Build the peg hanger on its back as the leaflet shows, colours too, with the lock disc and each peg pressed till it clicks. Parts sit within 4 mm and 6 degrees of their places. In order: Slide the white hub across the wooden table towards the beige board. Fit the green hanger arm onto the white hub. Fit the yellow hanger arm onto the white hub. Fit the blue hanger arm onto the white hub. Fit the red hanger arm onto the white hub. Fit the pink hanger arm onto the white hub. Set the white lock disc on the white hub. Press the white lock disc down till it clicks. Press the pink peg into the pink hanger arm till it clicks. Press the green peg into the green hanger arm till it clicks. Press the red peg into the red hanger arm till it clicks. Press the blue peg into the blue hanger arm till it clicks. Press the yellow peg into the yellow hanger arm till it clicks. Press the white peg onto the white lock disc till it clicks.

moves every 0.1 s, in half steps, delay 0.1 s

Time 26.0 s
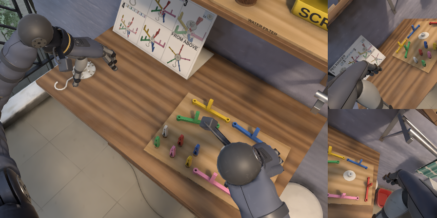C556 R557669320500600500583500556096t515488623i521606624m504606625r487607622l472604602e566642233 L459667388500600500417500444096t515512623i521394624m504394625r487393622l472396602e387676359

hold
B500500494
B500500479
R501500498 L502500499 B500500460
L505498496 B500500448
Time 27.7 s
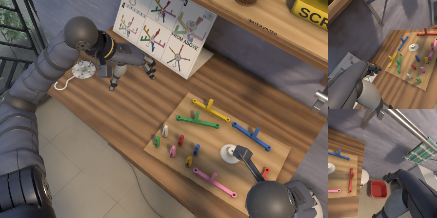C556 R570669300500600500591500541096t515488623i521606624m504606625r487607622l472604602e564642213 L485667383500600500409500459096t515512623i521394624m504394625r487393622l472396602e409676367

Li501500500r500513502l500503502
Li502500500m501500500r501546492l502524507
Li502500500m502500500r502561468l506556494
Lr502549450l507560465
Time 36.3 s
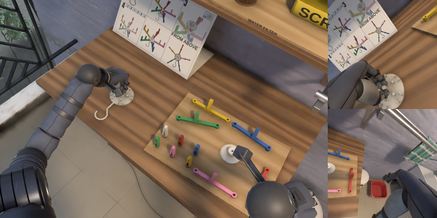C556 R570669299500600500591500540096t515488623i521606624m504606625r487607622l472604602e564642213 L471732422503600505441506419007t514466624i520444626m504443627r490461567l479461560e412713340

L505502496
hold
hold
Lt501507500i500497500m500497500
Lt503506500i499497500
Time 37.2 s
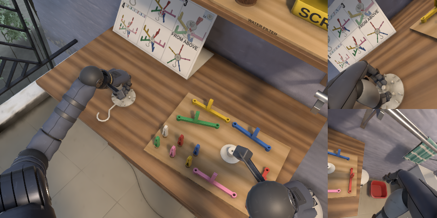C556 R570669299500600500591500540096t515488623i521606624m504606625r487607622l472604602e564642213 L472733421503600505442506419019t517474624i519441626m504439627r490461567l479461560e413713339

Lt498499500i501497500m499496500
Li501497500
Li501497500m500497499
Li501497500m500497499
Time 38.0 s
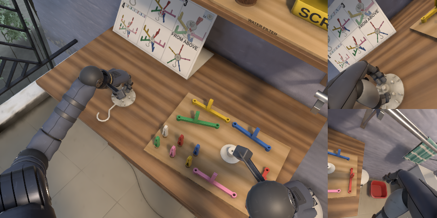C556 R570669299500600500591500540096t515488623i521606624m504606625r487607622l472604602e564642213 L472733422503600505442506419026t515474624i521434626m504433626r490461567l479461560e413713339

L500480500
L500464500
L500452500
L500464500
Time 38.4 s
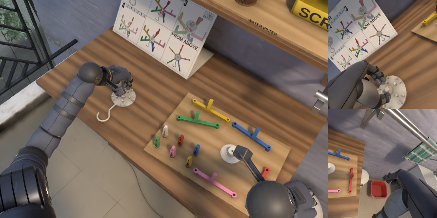C556 R570669299500600500591500540096t515488623i521606624m504606625r487607622l472604602e564642213 L472726422503600505442506419026t515474624i521433626m504433625r490461567l479461560e412711342

hold
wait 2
Lt500501500i500498500
Lt500509502i499489502m500509494
Lt500522502i497475502m501519478
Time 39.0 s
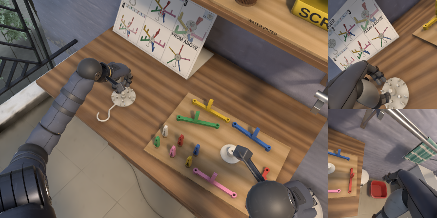C556 R570669299500600500591500540096t515488623i521606624m504606625r487607622l472604602e564642213 L472724422503600505442506419027t515474624i521432626m504433625r490461567l479461560e412710343

Lt500532499i495471499m502521463
Lt501527497i496475495m502511461r500499499
Lt500518497m501505473
Li499491497m500501488
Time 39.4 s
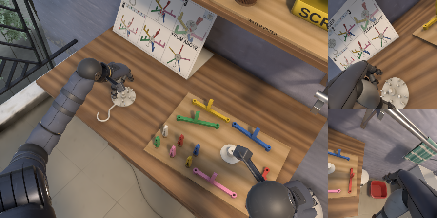C556 R570669299500600500591500540096t515488623i521606624m504606625r487607622l472604602e564642213 L472724422503600505442506419063t515507624i516401626m506455583r490460566l479461560e412710343

Lm500501495
hold
Lt506496501i504497500
Lt505489503i504500501
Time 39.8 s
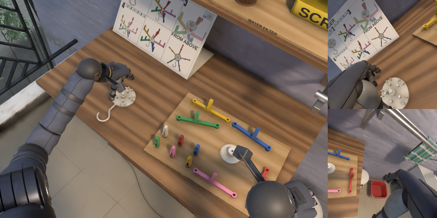C556 R570669299500600500591500540096t515488623i521606624m504606625r487607622l472604602e564642213 L472724422503600505442506419070t515512623i515397625m506456575r490460566l479461560e412710343

Lt502484503i503507502
Lt500484502i503507502
Lt500484502i503507502
Lt501485500i502505501
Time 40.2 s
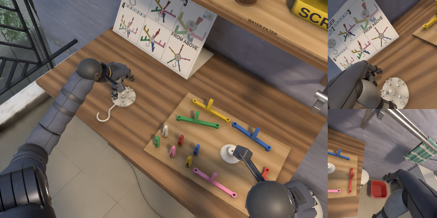C556 R570669299500600500591500540096t515488623i521606624m504606625r487607622l472604602e564642213 L472724422503600505442506419049t519495626i520406628m506456574r490460566l479461560e412710343

Lt501487500i501504501
Lt501493500i500506501
Lt501495500i500506501
Li500502500
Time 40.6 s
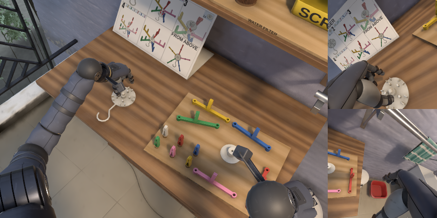C556 R570669299500600500591500540096t515488623i521606624m504606625r487607622l472604602e564642213 L472724422503600505442506419032t520481627i522412629m506456574r490460566l479461560e412710343

Lt500498499
Lt500498499i500497500
Lt500498499i500497500
L506498498t500496499
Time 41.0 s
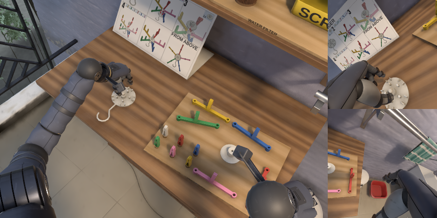C556 R570669299500600500591500540096t515488623i521606624m504606625r487607622l472604602e564642213 L472724422503600505442506419027t520478626i522416629m506456574r490460566l479461560e412710343

L524492490500504500500t500496499
L547484481500510500500i500499500
L569478473498524501500
L584476468498536501500
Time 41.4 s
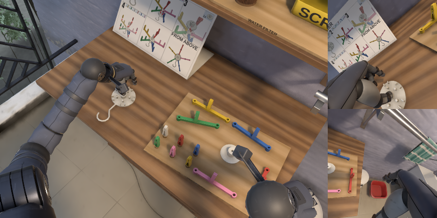C556 R570669299500600500591500540096t515488623i521606624m504606625r487607622l472604602e564642213 L477723420503600505439505421024t520474625i522414629m506456574r490460566l479461560e414710344

L590476466500546500500
L589478464500550500500
L588480465498552501500
L586482467498554501500
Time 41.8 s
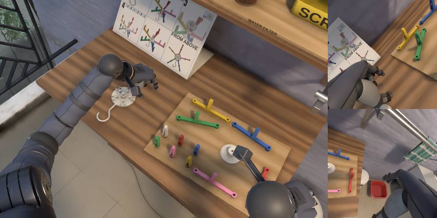C556 R570669299500600500591500540096t515488623i521606624m504606625r487607622l472604602e564642213 L498717411503600503415504448024t520473625i522413629m506456574r490460566l479461560e423704354

L586484467500554500500
L586486467500552500500
L589488464498552499500e576480523
L591490464498552499500e586482515
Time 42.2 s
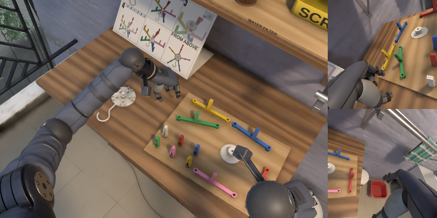C556 R570669299500600500591500540096t515488623i521606624m504606625r487607622l472604602e564642213 L514714405502600501402503480024t520473625i522413629m506456574r490460566l479461560e432700359

L591494464500548500500
L586496467500540500500
L567506473500526500500
L545512482500512500500
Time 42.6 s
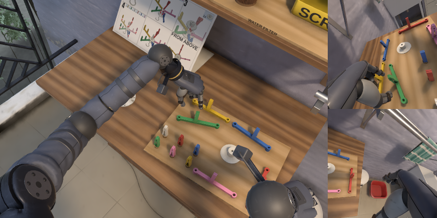C556 R570669299500600500591500540096t515488623i521606624m504606625r487607622l472604602e563642213 L533713398502600499401502515024t520473625i522413629m506456574r490460566l479461560e450695362

L520510492499504498500
hold
hold
hold
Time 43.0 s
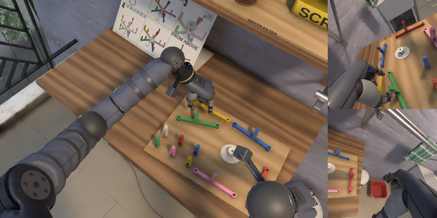C556 R570669299500600500591500540096t515488623i521606624m504606625r487607622l472604602e563642213 L539715395502600499402502520024t520473625i522413629m506456574r490460566l479461560e455694361

hold
hold
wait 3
L500516500
L498532501502500501500
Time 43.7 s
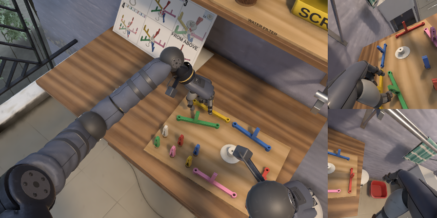C556 R570669299500600500591500540096t515488623i521606624m504606625r487607622l472604602e564642213 L539715395503600499402503520024t520473625i522413629m506456574r490460566l479461560e455694361

L498538501
L500530500
L499522498
L499512498
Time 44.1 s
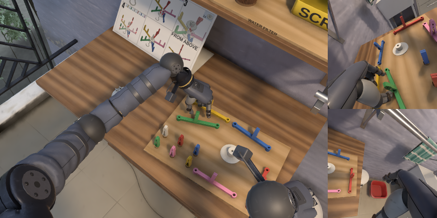C556 R570669299500600500591500540096t515488623i521606624m504606625r487607622l472604602e564642213 L539722396502600500402502520024t520473625i522413629m506456574r490460566l479461560e454697360

L500506500
hold
hold
hold
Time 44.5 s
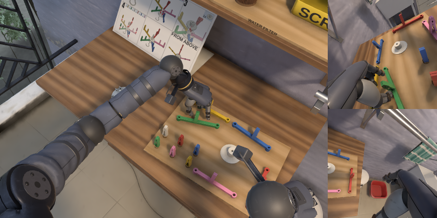C556 R570669299500600500591500540096t515488623i521606624m504606625r487607622l472604602e564642213 L539724396502600500402502520024t520473625i522413629m506456574r490460566l479461560e454697359

Lt500492500i500497500
Li500507501
Lt500492500i502507501
Lt500497500i502507501
Li501507500
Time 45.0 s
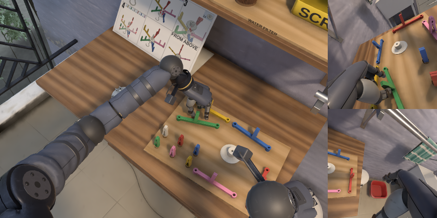C556 R570669299500600500591500540096t515488623i521606624m504606625r487607622l472604602e564642213 L539724395502600500402502520012t521465625i523419629m506456574r490460566l479461560e454697359

Li500507500
Li499507500
Li499506500
Li499505500
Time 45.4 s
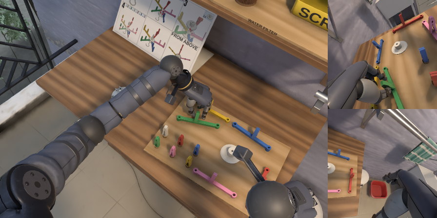C556 R570669299500600500591500540096t515488623i521606624m504606625r487607622l472604602e564642213 L539724395502600500402502520007t521465625i523429629m506456574r490460566l479461560e454697359

Li500505500
hold
Li500501500
Li499503500
hold
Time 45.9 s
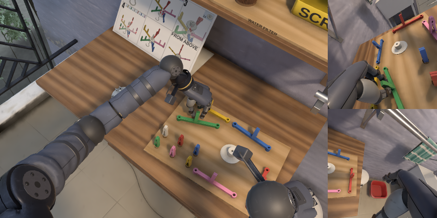C556 R570669299500600500591500540096t515488623i521606624m504606625r487607622l472604602e564642213 L539724396502600500402502520004t520465625i522435629m506456574r490460566l479461560e454697359

Li500501500
Li501500500
hold
L500496500i500499500
L498478501i499500500
L490456501i499501500
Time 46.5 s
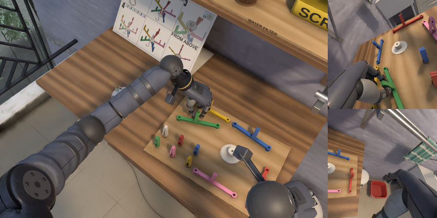C556 R570669299500600500591500540096t515488623i521606624m504606625r487607622l472604602e564642213 L539723396502600500402502520003t520465625i522437628m506456574r490460566l479461560e454697359

L457454509499496498500
L415464518499492498500i501500500
L386476525499486498500i501498500
L374482526499482498500
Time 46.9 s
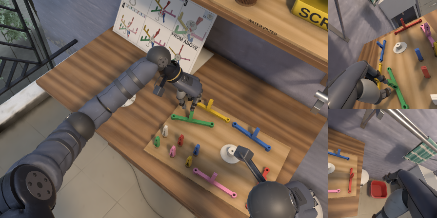C556 R570669299500600500591500540096t515488623i521606624m504606625r487607622l472604602e564642213 L523714399503600500401503514003t520465625i522438628m506456574r490460566l479461560e440696362

L374488526498480499500e400510487
L374490526498478499500i500497501e409514478
L374492526499476498500e415516470
L374494526499476498500e424516465
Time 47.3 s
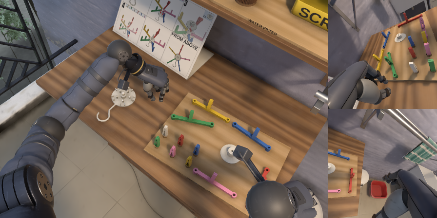C556 R570669299500600500591500540096t515488623i521606624m504606625r487607622l472604602e564642213 L496711405506600501400506498003t520465625i522437628m506456574r490460566l479461560e420699357

L372498527499476498500i500499500e436516461
L372502527499476498500i500501500e446516460
L372506527500478500500i500502500e452516460
L374508526500478500500
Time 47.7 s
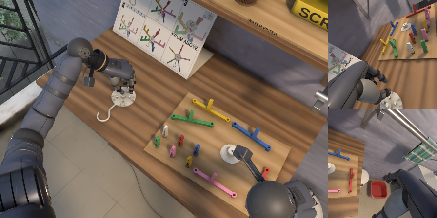C556 R570669299500600500591500540096t515488623i521606624m504606625r487607622l472604602e564642213 L473711410508600502402508483003t520465625i522437629m506456574r490460566l479461560e410702351

L380514526500482500500i500499500
L392522523500486500500i500497500
L423532515500490500500
L461540508i500497501
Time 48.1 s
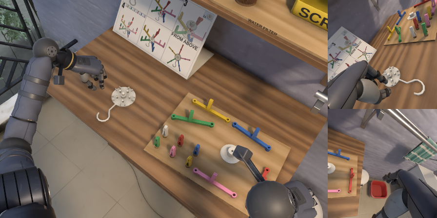C556 R570669299500600500591500540096t515488623i521606624m504606625r487607622l472604602e564642213 L449714415508600503405509471002t520465625i522439628m506456574r490460566l479461560e402704344

L487530504i500497501
L496514501
Li500499500
Li500497501
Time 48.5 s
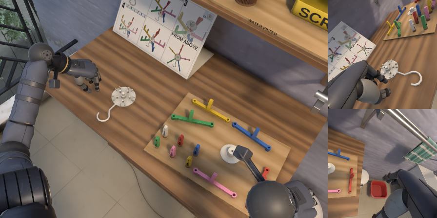C556 R570669299500600500591500540096t515488623i521606624m504606625r487607622l472604602e564642213 L446719416508600503405509470003t520465625i522438628m506456574r490460566l479461560e401706341

Lt501505500i499497501m500503499
Li499497500
L502500499t500506500i499497500
Lt500505500m500502498
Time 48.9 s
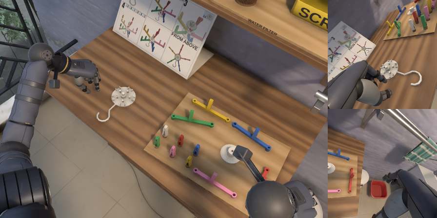C556 R570669299500600500591500540096t515488623i521606624m504606625r487607622l472604602e564642213 L446719416508600503405508470007t521470625i520437628m506459574r490460566l479461560e401706341

Li500497501
Lm500502498
Li501497501m500502498
Li501497500m500502498
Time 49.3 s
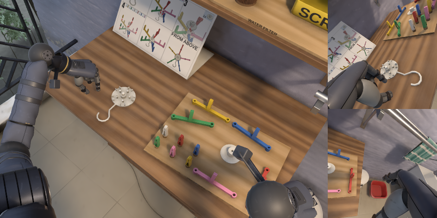C556 R570669299500600500591500540096t515488623i521606624m504606625r487607622l472604602e563642213 L446719416508600503405508470010t521473625i520435629m506461571r490460566l479461560e401706341

Li500497500m500501498
hold
Li500497501
hold
Li500497500
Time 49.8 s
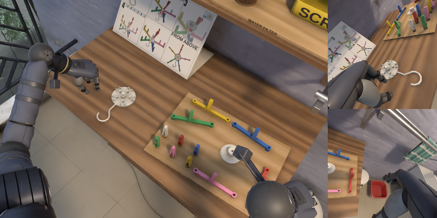C556 R570669299500600500591500540096t515488623i521606624m504606625r487607622l472604602e563642213 L446719416508600503405508470010t521473625i521435629m506462569r490460566l479461560e401706341

L500496500i501490500
L500478500i501490500
L504458499i501494499
L531452493500502500500i500500499
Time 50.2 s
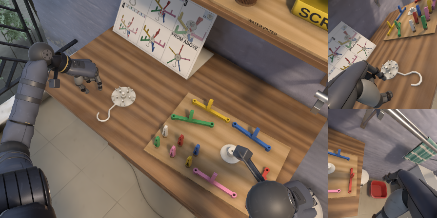C556 R570669299500600500591500540096t515488623i521606624m504606625r487607622l472604602e564642213 L446717416508600503405508470014t521473625i522426629m506462569r490460566l479461560e401705342

L565456486498506501500i500504499
L596470479499512502500i499506498
L614482475499516502500
L620492474498520501500i500505498
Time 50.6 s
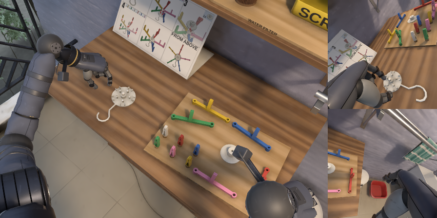C556 R570669299500600500591500540096t515488623i521606624m504606625r487607622l472604602e564642213 L461708412507600502403507476012t521473625i521430627m506462569r490460566l479461560e406701349

L622496475500522500500i500502499
L622500475501524502500
L621502473501524502500
L621506473500524500500
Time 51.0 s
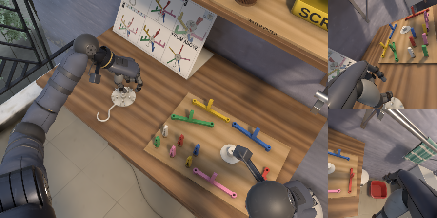C556 R570669299500600500591500540096t515488623i521606624m504606625r487607622l472604602e563642213 L487708407504600501400505492011t521473625i521433625m506462569r490460566l479461560e415697358

L622508475500524500500
L622510475500524500500e590488527
L622512475500522500500e601496517
L618516474500520500500
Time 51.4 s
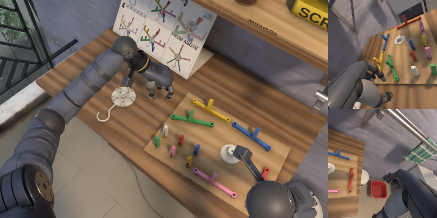C556 R570669299500600500591500540096t515488623i521606624m504606625r487607622l472604602e563642213 L509709402503600500400503508011t521473625i521432625m506462569r490460566l479461560e428694363

L606518478500516500500
L578520482500510500500
L551522489502504499500
L524516495
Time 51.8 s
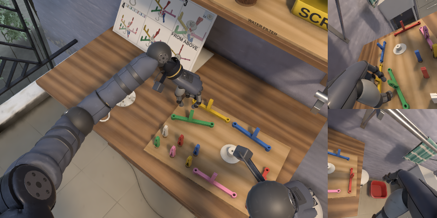C556 R571669299500600500591500540096t515488623i521606624m504606625r487607622l472604602e563642213 L532714397501600499402502520011t521473625i521432625m506462569r490460566l479461560e449693363

L508506498
hold
hold
L499516498
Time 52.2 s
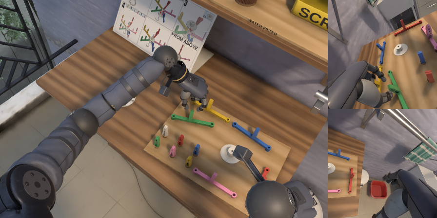C556 R570669299500600500591500540096t515488623i521606624m504606625r487607622l472604602e563642213 L534715397502600500402502520011t521473625i521432625m506462569r490460566l479461560e449694363

L499532498
L500536500
L500530500
L500522500
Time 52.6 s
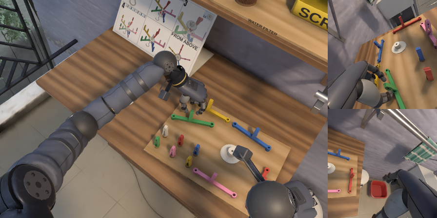C556 R570669300500600500591500540096t515488623i521606624m504606625r487607622l472604602e563642213 L534722396502600499402502520011t521473625i521432625m506462569r490460566l479461560e448696361

L500512500
L500504500
hold
hold
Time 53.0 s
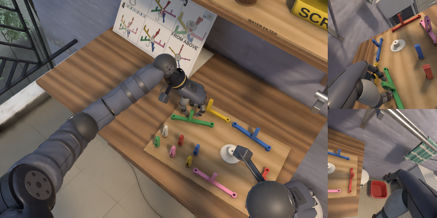C556 R570669299500600500591500540096t515488623i521606624m504606625r487607622l472604602e564642213 L534723396502600500402502520011t521473625i521432625m506462569r490460566l479461560e448696361

hold
Lt499493500i501503500
hold
Lt499493500i501503500
Li500503500
Li500503500
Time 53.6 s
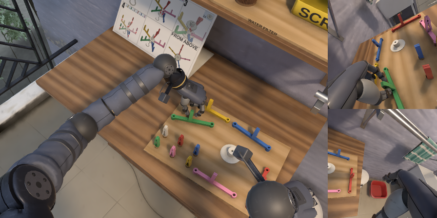C556 R570669299500600500591500540096t515488623i521606624m504606625r487607622l472604602e563642213 L534723396502600500402502520003t520467625i522435625m506462569r490460566l479461560e448697361

Li500503500
Li500503500
Li500503500
Li499504500
Li499505499
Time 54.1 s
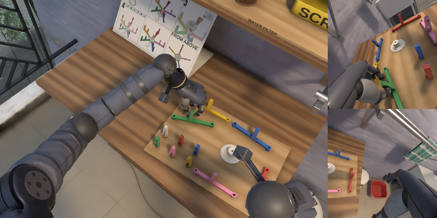C556 R570669299500600500591500540096t515488623i521606624m504606625r487607622l472604602e563642213 L534723396502600500402502520000t520465625i522439626m506462569r490460566l479461560e448697361

Li499506498
Lt500499499
L498496499
L498478499t501498499
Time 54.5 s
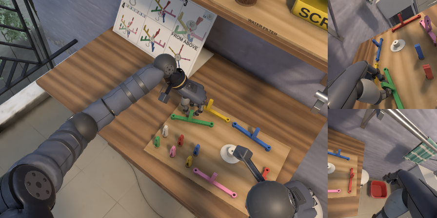C556 R570669299500600500591500540096t515488623i521606624m504606625r487607622l472604602e563642213 L534723396502600500402502520000t520467625i521443625m506462569r490460566l479461560e448696361

L490458501t502496499
L457454509499496498500t502494498
L420464518499492498500
L392474523499488498500
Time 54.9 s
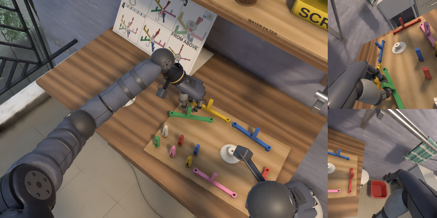C556 R571669299500600500591500540096t515488623i521606624m504606625r487607622l472604602e563642213 L530717397503600500402503519000t521467625i521443625m506462569r490460566l479461560e445695363

L380480524499482498500
L378486525499478498500e402506482
L380490526498478499500e414512472
L380494526498476499500e423514467
